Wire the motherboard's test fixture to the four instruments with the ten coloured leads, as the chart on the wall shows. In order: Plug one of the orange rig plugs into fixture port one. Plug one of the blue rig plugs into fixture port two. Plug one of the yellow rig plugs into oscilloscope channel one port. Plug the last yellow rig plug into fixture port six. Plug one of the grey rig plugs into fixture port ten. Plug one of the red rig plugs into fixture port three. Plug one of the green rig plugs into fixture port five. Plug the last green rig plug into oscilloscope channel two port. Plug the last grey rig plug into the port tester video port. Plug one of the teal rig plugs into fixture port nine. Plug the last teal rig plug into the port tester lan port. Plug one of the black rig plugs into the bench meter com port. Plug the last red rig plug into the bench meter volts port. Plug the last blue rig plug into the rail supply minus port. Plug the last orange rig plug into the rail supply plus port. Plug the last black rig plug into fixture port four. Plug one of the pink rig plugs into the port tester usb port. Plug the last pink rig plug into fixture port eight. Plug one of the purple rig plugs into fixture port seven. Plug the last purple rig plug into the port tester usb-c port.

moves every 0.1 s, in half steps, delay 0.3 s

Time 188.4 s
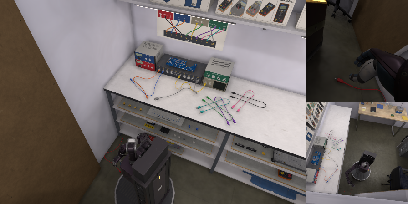C550 R394999470500598479417488445030t512518604i517561605m503561605r489561602l477563592e463920495

R500544500e500544500
R500540500e500542502
R500532498e502538508
R500524500e504530508
R500514500e502518504
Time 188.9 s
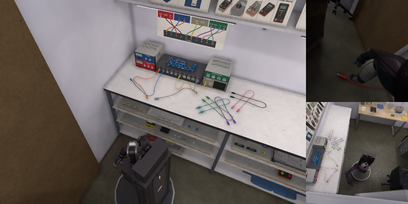C550 R394999470500598479417488445030t512518604i517561605m503561605r489561602l477563592e463931495

Re500506500
hold
hold
hold
R500508498500496500500
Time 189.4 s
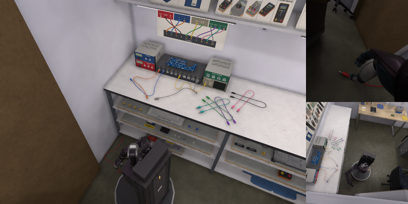C550 R394999470500598479417488445030t512518604i517561605m503561605r489561602l477563592e463936496

R500518496500492500500
R500530492500490500500
R500536490500488500500
R500538492500490500500
R500536494500492500500
R500528496
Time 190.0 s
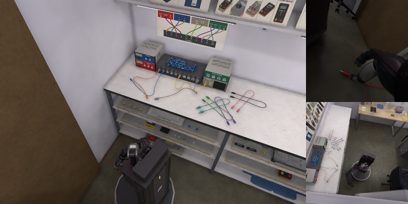C550 R394999469501598479420488442030t512518604i517561605m503561605r489561602l477563592e462939493

R500520498
R500510498
hold
R500500500502498500500
R500500500
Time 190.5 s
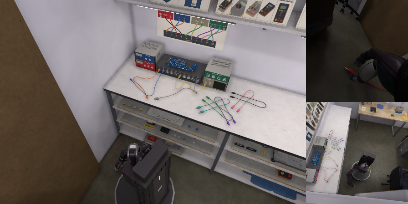C550 R394999468502598478423487437030t512518604i517561605m503561605r489561602l477563592e457943486

hold
R500502500
R500508500
R500510500
R500510500
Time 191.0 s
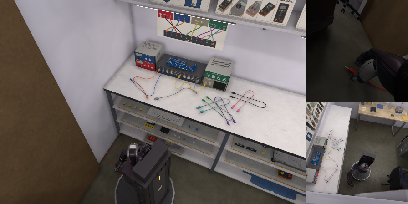C550 R394999468502598479424488436030t512518604i517561605m503561605r489561602l477563592e456944486

R500510500
R500508500
R498508500
R500508500
R500508500
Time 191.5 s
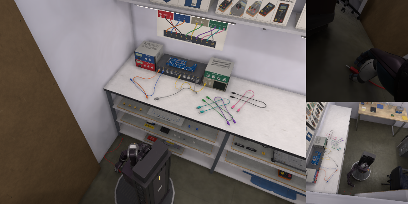C550 R394999468502598479424488436030t512518604i517561605m503561605r489561602l477563592e455945484

R500500500
hold
hold
hold
Rt500499500
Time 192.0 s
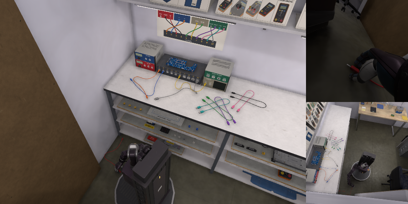C550 R394999468502598479424488436030t513519604i517561605m503561605r489561602l477563592e453945482

hold
Rt500500501r500499500
Rt500504500i500496500m500496500r500496500l500496500
Rr500496500
R500502500t500506500m500496501r500496500l500496500
R498502500498498500500i500496500m500496500r500496500l500495500
Rt500505500m500495500r500496500l500495500
R498502498t499506500i500496501m500495500r500496500l500495500
Rt499507499i500496500m500495500r500496500l500494500
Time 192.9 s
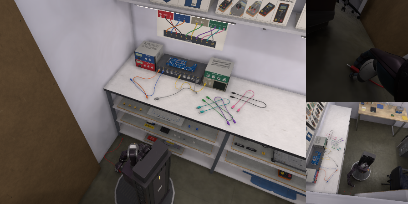C550 R394999468502598479424488436023t513521605i517557605m503557605r489557602l477559592e454945483

Rt499508499i500495500m500495500r500496500l500495500
Rt499509499i500494500m500495500r500495500l500494500
Rt499508499i500495500m500495500r500495500l500494500
R500502498t499502500i500494500m500499500r500495500l500494500
Rt499505498i500498499m500499499r500493500
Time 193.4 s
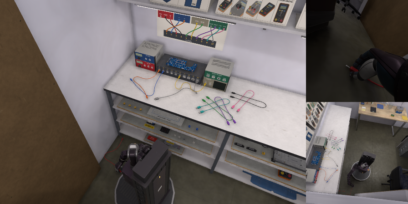C550 R394999468503598479424488436012t513525605i517551605m503549605r489551602l477550592e453945482

Rt500515496i500494498m500496498
Rt502524491i499490495m500494497
Rt503528488i499486494m500492496l500499500
Rt502527488
hold
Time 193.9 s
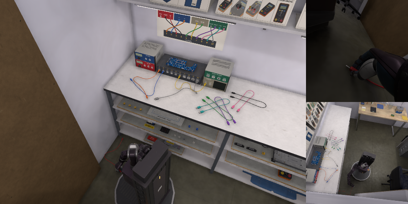C550 R394999468502598479424488436008t513527605i518547606m503547605r489543602l477544592e453945482

hold
R500496500i499485494m501492497l500499500
R500488500498498496500
R498476502498498492500
R498466500496498490500t501519493i501488495m501493497r501498500
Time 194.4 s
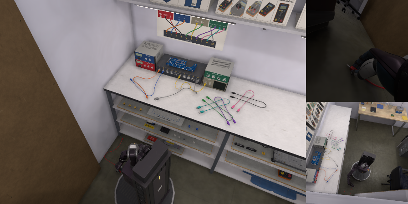C550 R394999468502598478424487436006t514529605i517548606m502547605r489542602l477543592e452946482

R500462500496500488500
R498462500494500488500
R498468502496498490500
R498476500496498492500
R500484500
